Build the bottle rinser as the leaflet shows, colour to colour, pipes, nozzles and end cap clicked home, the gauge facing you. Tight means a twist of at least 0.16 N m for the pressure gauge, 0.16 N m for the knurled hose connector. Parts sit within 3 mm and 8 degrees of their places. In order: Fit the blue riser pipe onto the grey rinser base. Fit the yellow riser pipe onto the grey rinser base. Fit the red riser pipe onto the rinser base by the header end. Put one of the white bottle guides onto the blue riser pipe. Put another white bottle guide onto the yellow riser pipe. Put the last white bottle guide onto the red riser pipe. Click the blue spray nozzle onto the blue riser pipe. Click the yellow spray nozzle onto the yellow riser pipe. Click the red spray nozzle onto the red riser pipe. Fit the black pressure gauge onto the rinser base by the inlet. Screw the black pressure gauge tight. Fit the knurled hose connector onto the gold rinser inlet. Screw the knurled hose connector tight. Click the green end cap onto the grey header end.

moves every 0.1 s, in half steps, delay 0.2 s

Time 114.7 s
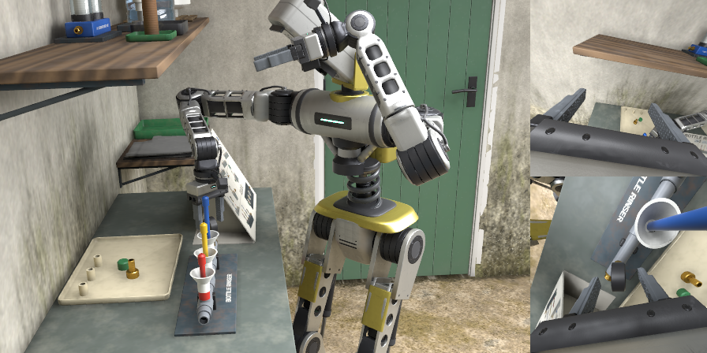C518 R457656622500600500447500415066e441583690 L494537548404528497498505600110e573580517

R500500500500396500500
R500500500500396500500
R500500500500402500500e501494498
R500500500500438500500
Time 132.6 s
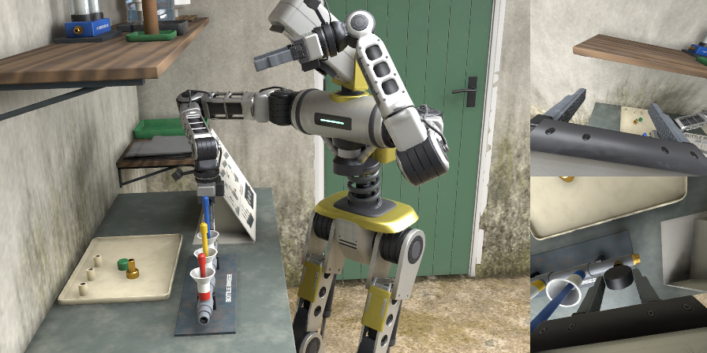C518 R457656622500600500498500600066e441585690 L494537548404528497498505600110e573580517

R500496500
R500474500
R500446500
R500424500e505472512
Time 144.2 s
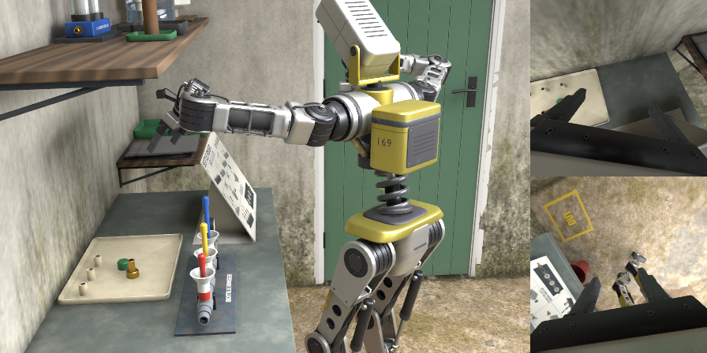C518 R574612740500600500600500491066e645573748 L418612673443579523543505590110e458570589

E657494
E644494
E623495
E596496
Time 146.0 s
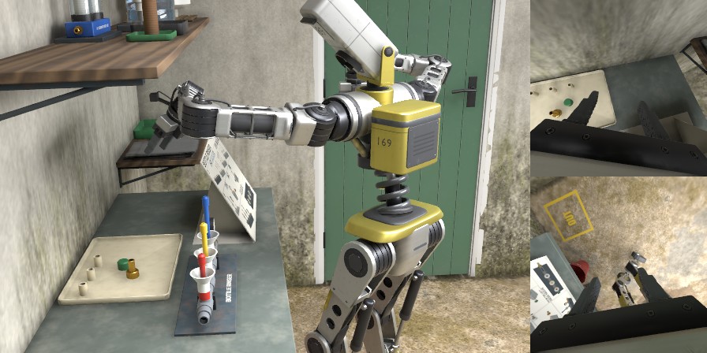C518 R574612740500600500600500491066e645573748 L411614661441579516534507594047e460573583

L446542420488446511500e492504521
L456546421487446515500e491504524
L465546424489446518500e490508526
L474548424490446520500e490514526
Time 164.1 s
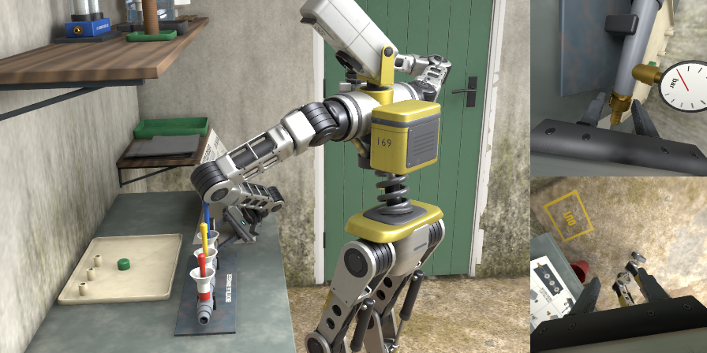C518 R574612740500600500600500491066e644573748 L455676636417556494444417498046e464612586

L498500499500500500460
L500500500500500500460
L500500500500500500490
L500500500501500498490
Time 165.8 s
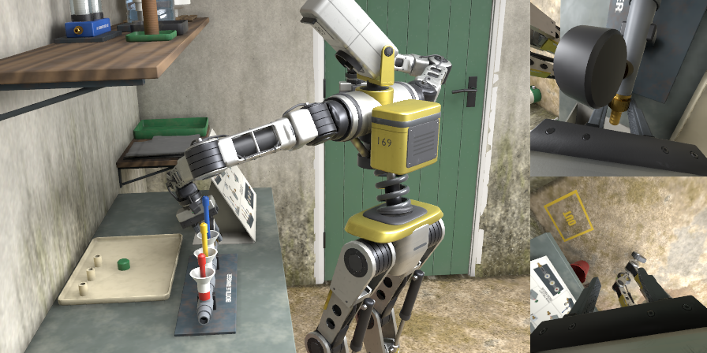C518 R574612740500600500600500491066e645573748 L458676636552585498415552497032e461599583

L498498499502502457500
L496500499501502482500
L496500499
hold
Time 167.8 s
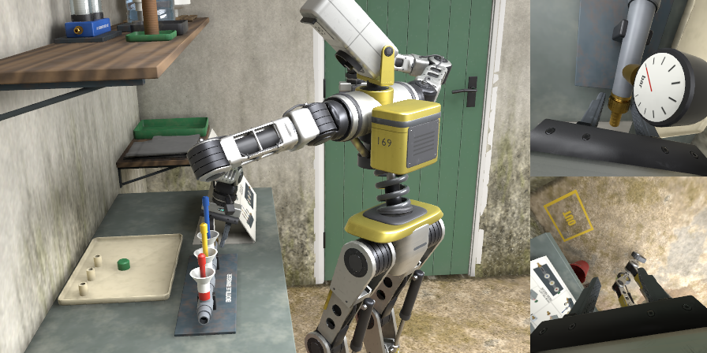C518 R574612740500600500600500491066e644573748 L455677635458590494410457498046e464598576

L495492505500500566500
L499496502501500534500
hold
hold
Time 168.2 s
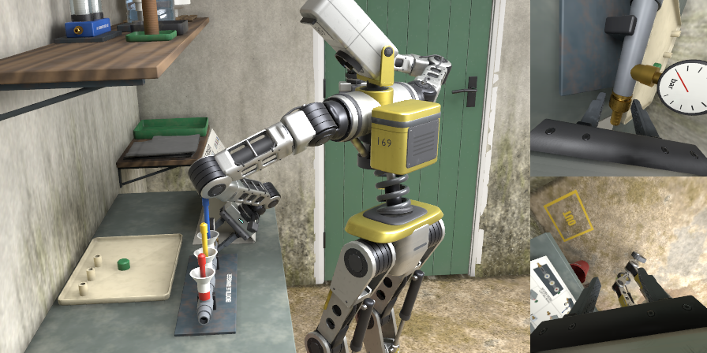C518 R574612740500600500600500491066e644573748 L455676636418557494443418498046e463611587

L500500500498500499460
L500500500500500500460
L500500500500500500460
L500500500500500500490
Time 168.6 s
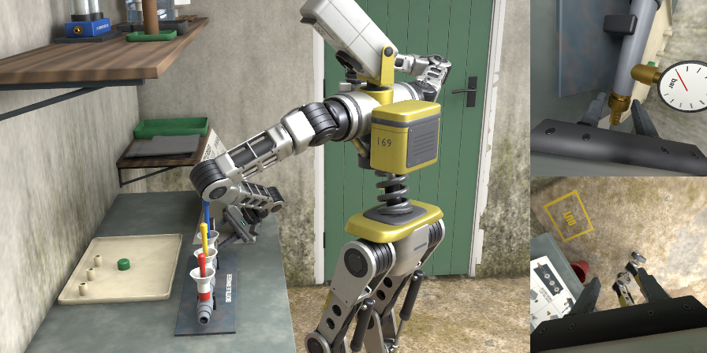C518 R574612740500600500600500491066e644573748 L454676636417556494444417498032e463611587

L498502499500500494490
L499504498500500465490
L501506498501500432500
L503506497500500419500
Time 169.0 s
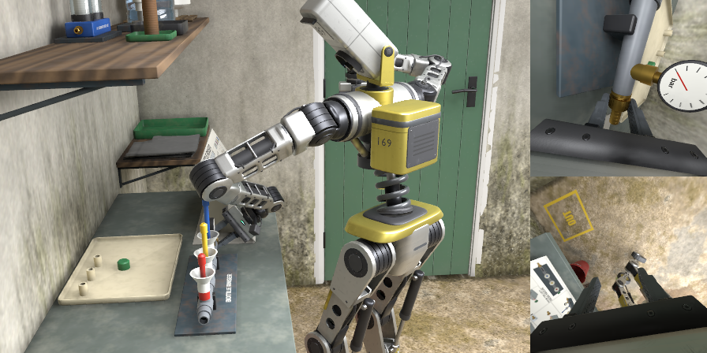C518 R575612740500600500600500491066e645573748 L455676636420560494440420498032e463608584

L503506497502500420500
L503504497501500421500
L503502497503500424500
L503502497503500424500
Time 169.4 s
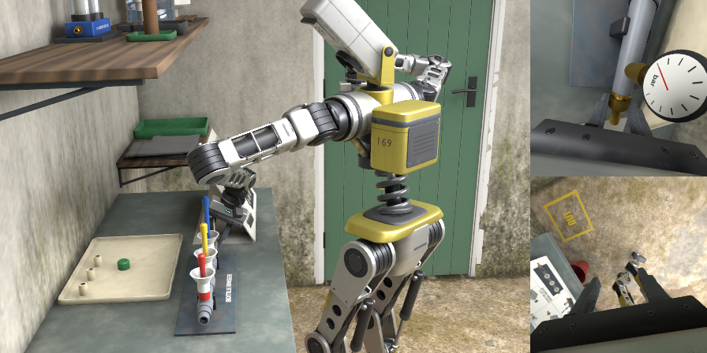C518 R575612740500600500600500491066e645573748 L456677636468595495405468497032e464594573

L503500497503500422500
L503500497501500421500
L501498496501500421500
L501498498502500426500
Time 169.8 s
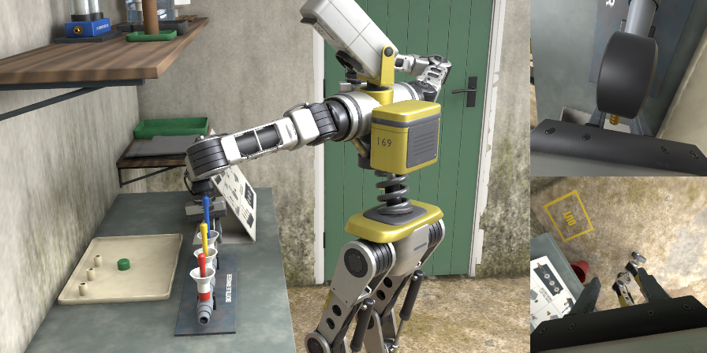C518 R575612740500600500600500491066e645573748 L457677636528596497404527497032e463595577

L499498498503500432500e485544575
L499498498503500438500
L497498497503500461500
hold
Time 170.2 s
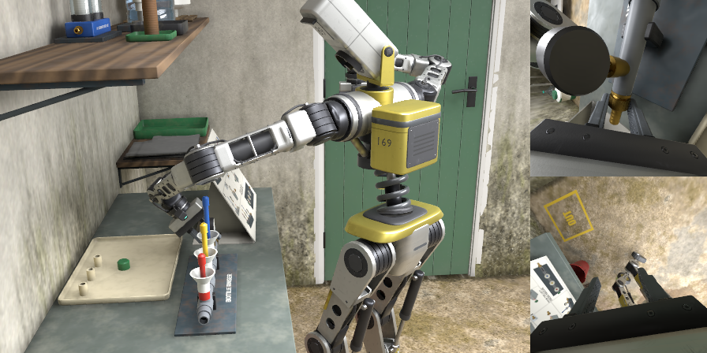C518 R575612740500600500600500491066e645573748 L458676636574567499433574498032e460605593

L496500499500500500500
hold
L494500498500502500514
hold
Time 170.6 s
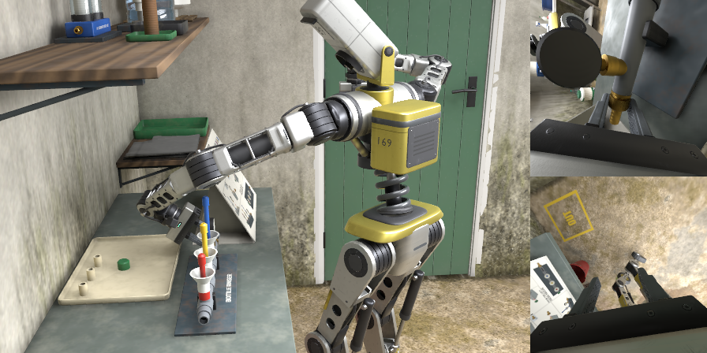C518 R575612740500600500600500491066e645573748 L458676636582558499442582498032e460607595

L498500499499500502500
L501502498498500522500
L499504498497500547500
L496502499497500562500
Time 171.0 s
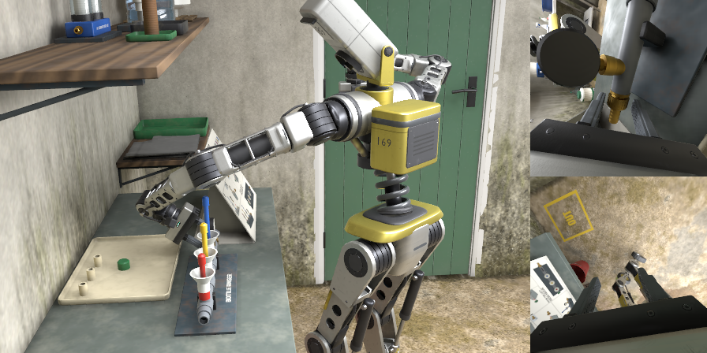C518 R574612740500600500600500491066e644573748 L458676636580560498440580498046e460605593

L496502501499500570500
L496502501499500579500
L496502501498500580500
L496500499498500580500
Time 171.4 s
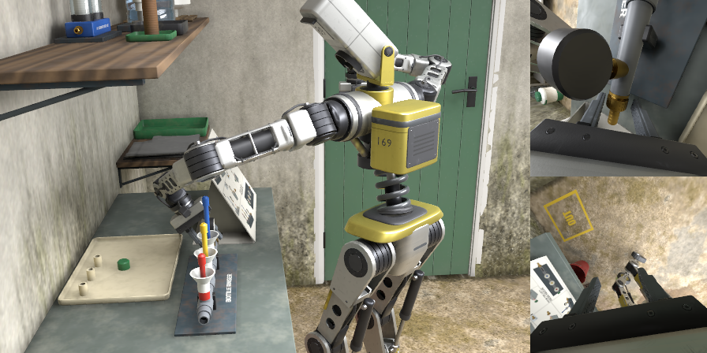C518 R574612740500600500600500491066e644573748 L457677635543590497410543497046e462595577

L496500501499500579500
L494500500499500577500
L492500500497500578500
L493496502498500580500
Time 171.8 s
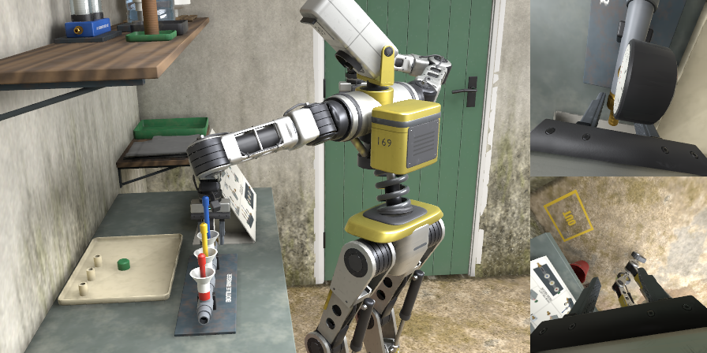C518 R574612740500600500600500491066e644573748 L456677635484599495401484497046e465593572

L493494504499502583500e487562561
L493494502499500585500
L495494505500500565500
L499496502500500531500
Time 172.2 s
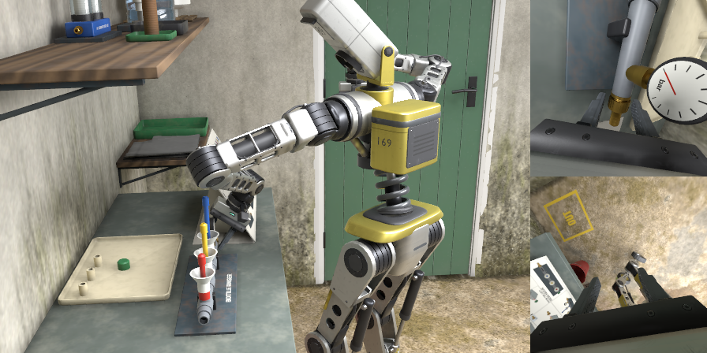C518 R574612740500600500600500491066e644573748 L455676635431572494428431498046e462606584

hold
hold
L498502499498500499460
L500500500500500500460
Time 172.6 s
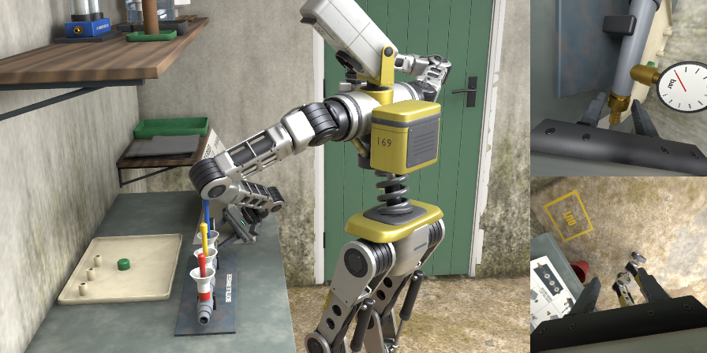C518 R574612740500600500600500491066e644573748 L454676635417556494444417498046e463610588

L500500500500500500460
hold
hold
L500502500500500477500
L500504500502500442500
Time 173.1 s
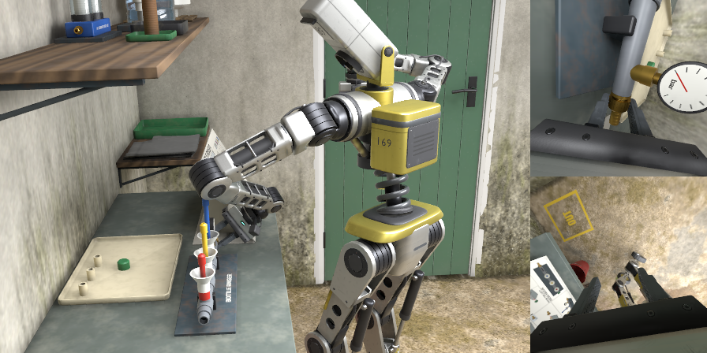C518 R574612740500600500600500491066e644573748 L454676635417556494444417499032e463610588

L502504499501500421500
L502504499502500420500
L502502499501500421500
L502502499501502423500
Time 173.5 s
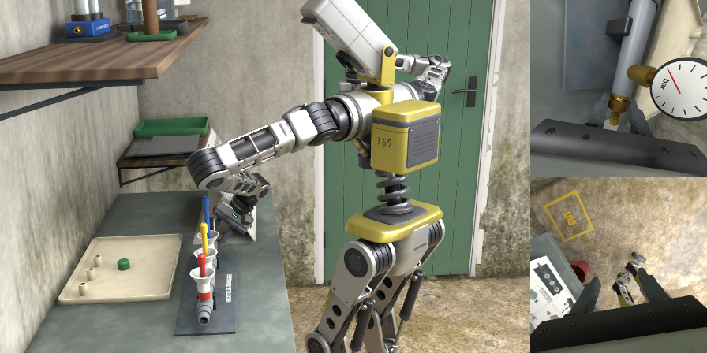C518 R575612740500600500600500491066e645573748 L455677635449586494414449497033e464596575

L502500499503502424500
L502500499503500424500
L501498498503500422500
L501498498503500422500
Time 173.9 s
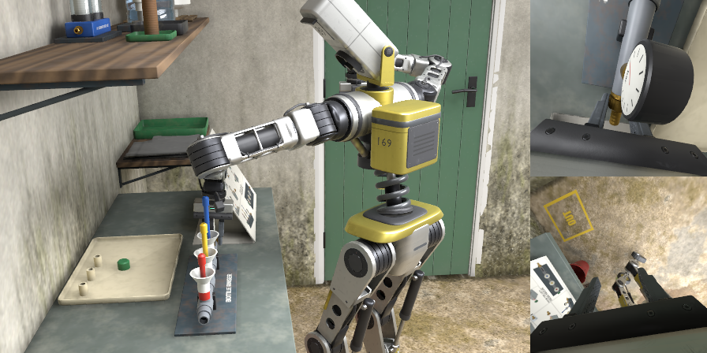C518 R575612740500600500600500491066e645573748 L457677635507600496400507497033e464592574

L501496498503500424500
L498496499501500430500
L498496499501500436500
L496496499503500451500
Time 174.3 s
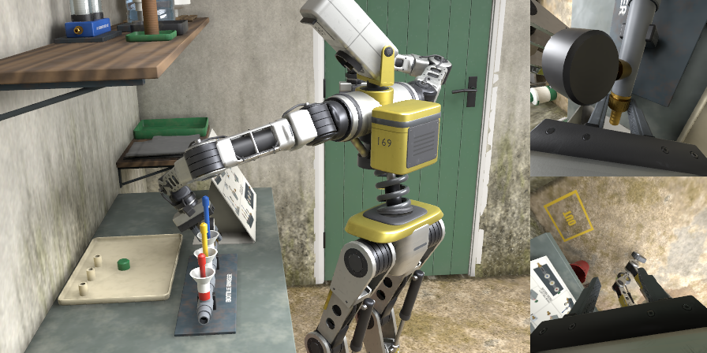C518 R574612740500600500600500491066e645573748 L458676635562579498421562498033e460601586

L494498498503500476500
hold
hold
hold
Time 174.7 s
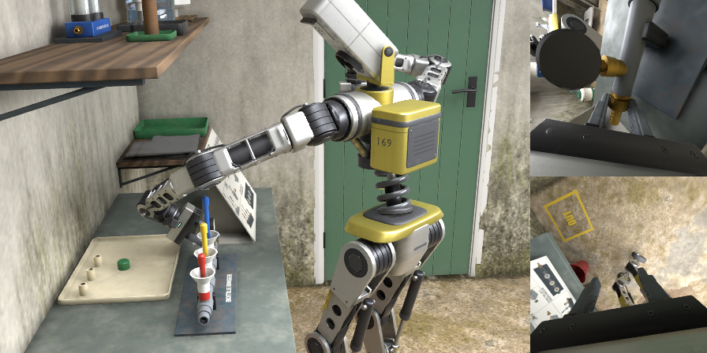C518 R575612740500600500600500491066e645573748 L458676635582557499443582499033e460608595

L494498500499500502513
hold
hold
hold
L501502498501500513500
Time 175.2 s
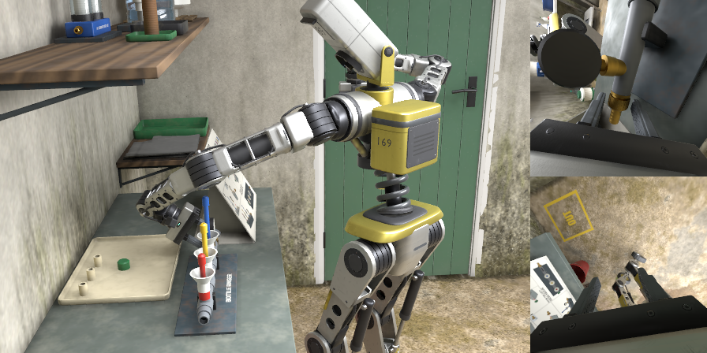C518 R574612740500600500600500491066e644573748 L457676635582558499442582498046e460607595

L499504498498500537500e500458448
L496504499497500555500
L496504499497500568500
L496502501497500576500
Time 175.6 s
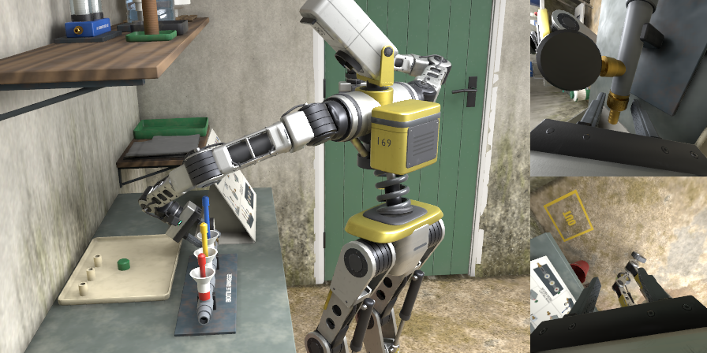C518 R574612740500600500600500491066e644573748 L457676635570572498428570498046e460600586

L496500501498500580500
L496500501498500580500
L496502499499500579500
L494500500499502579500
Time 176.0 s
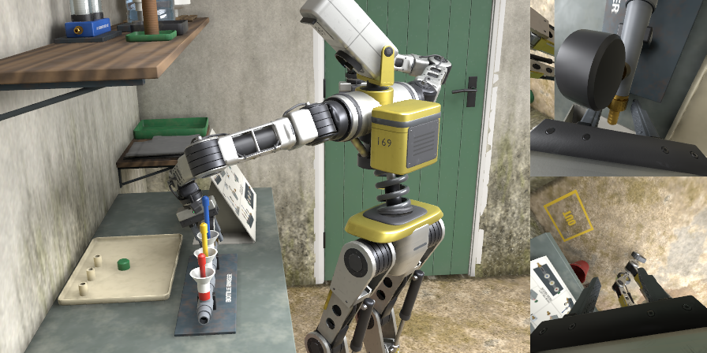C518 R574612740500600500600500491066e644573748 L456677635519598496402519497046e464592573

L494498500497502578500
L493498502498500580500
L491496502499500583500
L491494504499500585500e489574570
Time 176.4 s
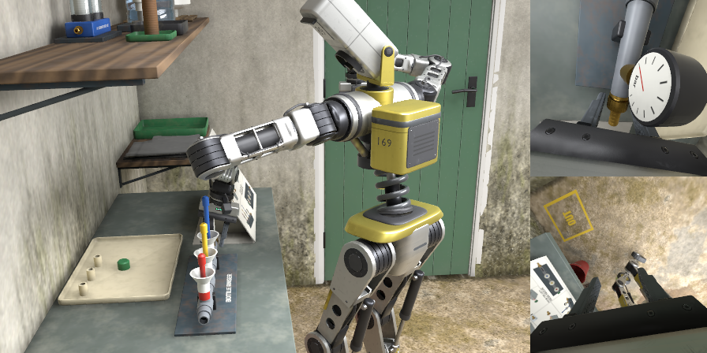C518 R574612740500600500600500491066e644573748 L455677635462592494408462498046e464596575

L495494505500500575500e494574571
L499494504500500544500
L500498500500500515500
hold
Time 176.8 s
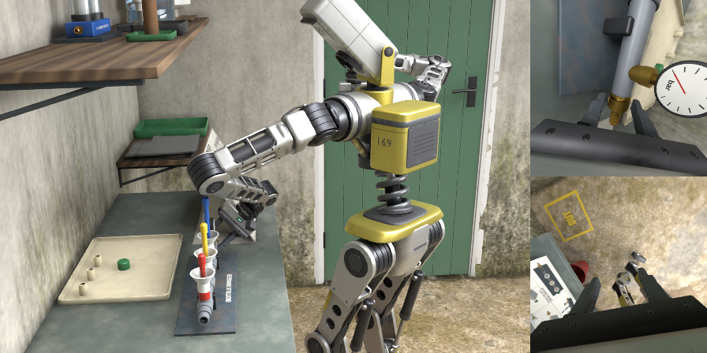C518 R574612740500600500600500491066e644573748 L454676635419558494442419498046e462610588

hold
L500500500500500500460
L500500500500500500460
L500500500498500499463
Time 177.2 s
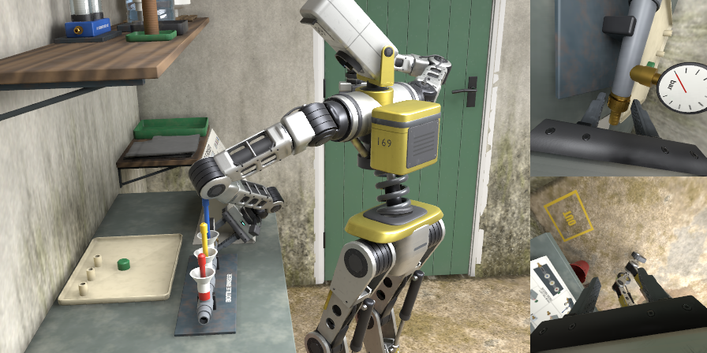C518 R574612740500600500600500491066e644573748 L454676635417556494444417498046e463610588

hold
L498500499499500489500
L498502499499500458500
L501504498501500430500
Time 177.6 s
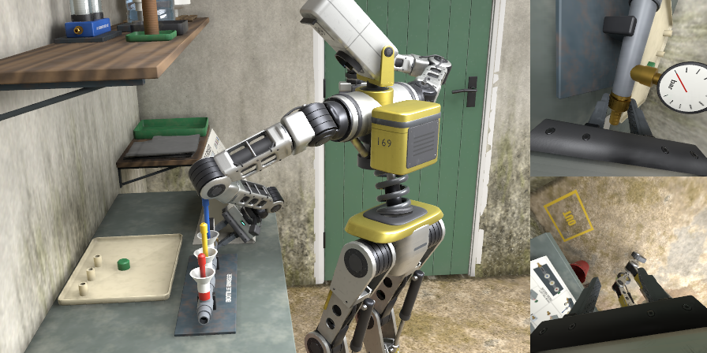C518 R574612740500600500600500491066e644573748 L454676635418557494443418498032e462609587

L503504497502500420500
L503502497502502420500
L503500497501502421500
L503498497501500423500
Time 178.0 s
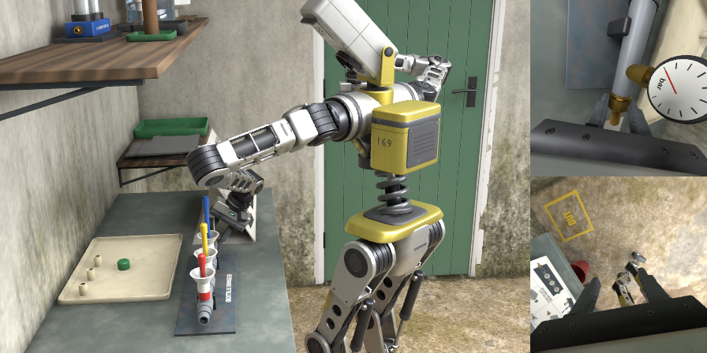C518 R575612740500600500600500491066e645573748 L455677635457590495410457497032e464594574

L501498496501500423500
L501496496501502423500
L501496498503502424500
L499494498503500422500
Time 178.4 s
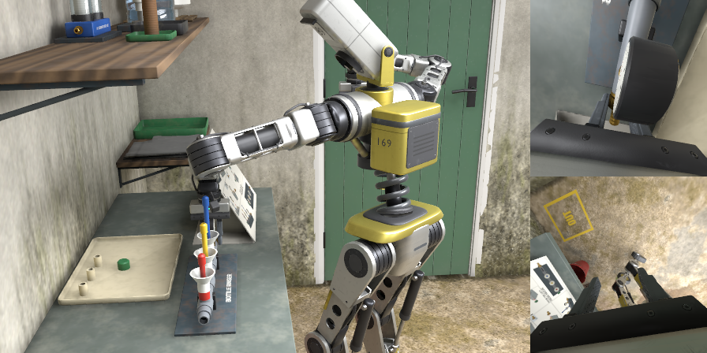C518 R575612740500600500600500491066e645573748 L457677635516599496401516497032e463593575

L499494498502500426500
L497494497502502434500e484544579
L494494498501500444500
L494496498501500467500
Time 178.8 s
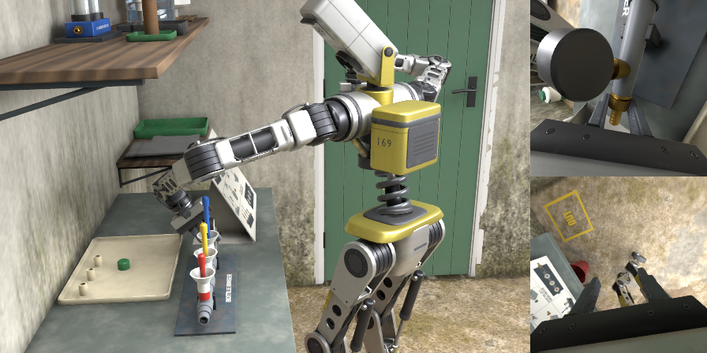C518 R574612740500600500600500491066e645573748 L458676635568573498427568498032e459602589

hold
L492498498
hold
L492498498502500501514
